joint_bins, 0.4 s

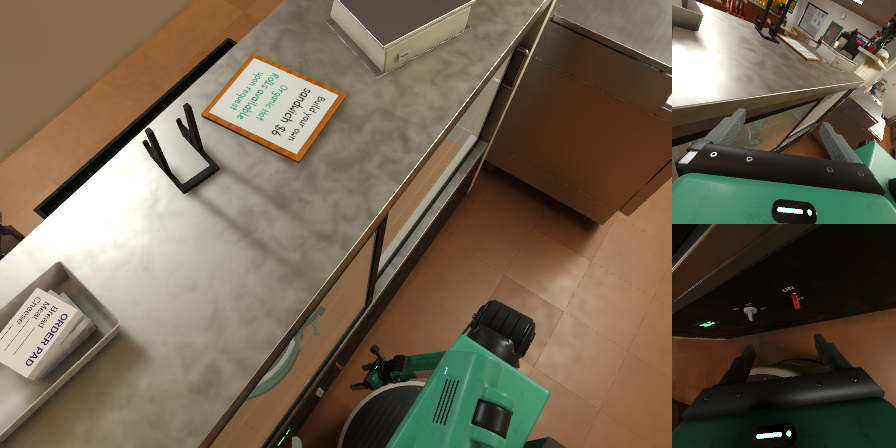R joints -12 14 -35 65 -152 7 -165, 328 -112 360, 52 39 -76, 8 -90 -42, 87. L joints 66 56 15 140 -69 90 51, 320 247 1344, 61 -73 -30, -67 -68 28, 110. Torso joints 611. Camera 190 208 2311, 26 -36 -90, -81 -59 0

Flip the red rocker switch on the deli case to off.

99 128 146 165 113 142 125 255 128 128 128 128 128 128 128 255 128
